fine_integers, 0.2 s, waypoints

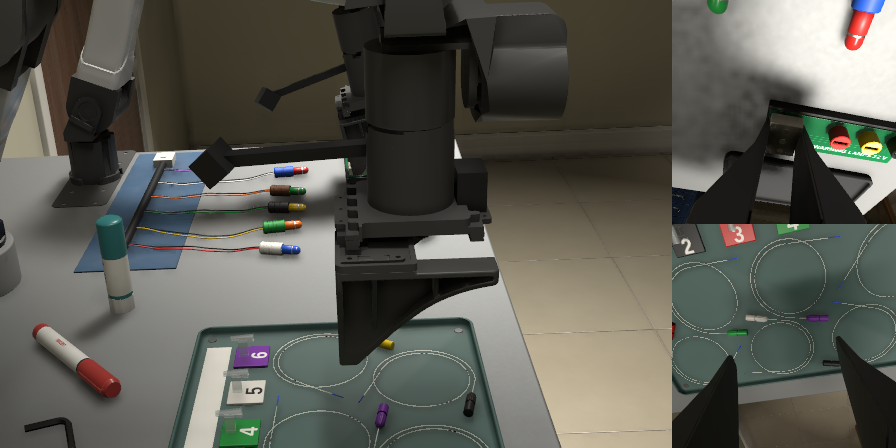R 397 -296 115, -1 -2 -100, -1 100 -2, 75. L 408 254 23, 19 1 -98, -3 100 0, 21. Camera 405 -860 447, -2 91 -42, 100 0 -5
39673,-29647,11497,105,-31317,256,7500,40813,25392,2270,-455,29494,35,2124

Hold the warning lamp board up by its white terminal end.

39673,-29646,11496,106,-31317,257,7500,40814,25393,2270,-448,29499,29,1124
